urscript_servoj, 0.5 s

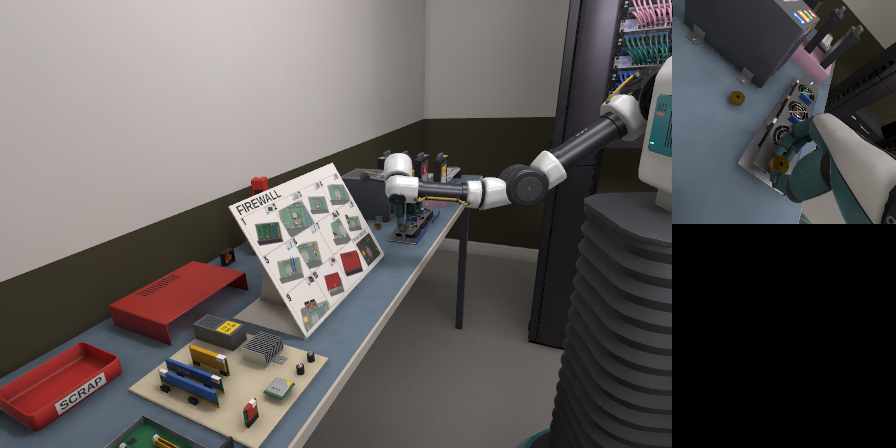R joints 49 -6 48 -41 -106 101, 573 -282 54, 0 0 -100, -24 -97 0, 17, tips 16 31 124, 24 63 125, 6 65 125, -10 43 56, -22 42 51. Torso joints 395. Base. Camera 563 857 479, 18 -92 -34, -98 -16 -6
servoj([0.8521, -0.1015, 0.8422, -0.7083, -1.8477, 1.7586])
rq_move(209)
set_thumb([0.016, 0.031, 0.124])
set_index([0.024, 0.063, 0.125])
set_middle([0.006, 0.065, 0.125])
set_ring([-0.010, 0.043, 0.056])
set_little([-0.022, 0.042, 0.051])
set_torso([0.395])
set_base([0.000, 0.000, 0.0000])

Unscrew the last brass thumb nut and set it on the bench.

servoj([0.5506, -0.0571, 1.4193, -0.5185, -1.5046, 0.7649])
rq_move(247)
set_thumb([0.016, 0.049, 0.118])
set_index([0.023, 0.055, 0.122])
set_middle([0.006, 0.053, 0.120])
set_ring([-0.011, 0.044, 0.056])
set_little([-0.021, 0.041, 0.052])
